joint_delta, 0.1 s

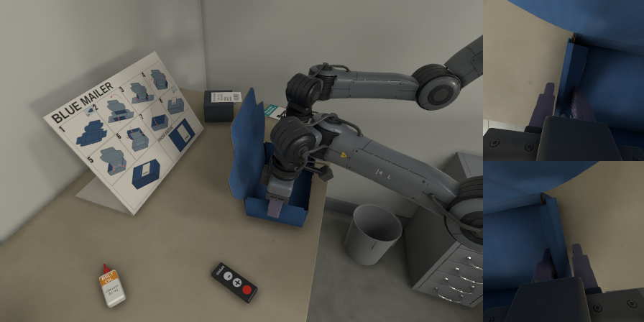R joints 33 -8 -9 61 -52 -93 62, 566 -61 55, 4 0 -100, 5 -100 0, 26. L joints 28 -3 -24 70 66 -98 -40, 557 160 57, 7 0 -100, 5 -100 0, 27. Torso joints 540. Base. Camera 499 599 582, 24 -71 -66, -94 -33 2

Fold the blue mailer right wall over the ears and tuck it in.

R508514469471520534500499 L500500500499499501500499 B500500500
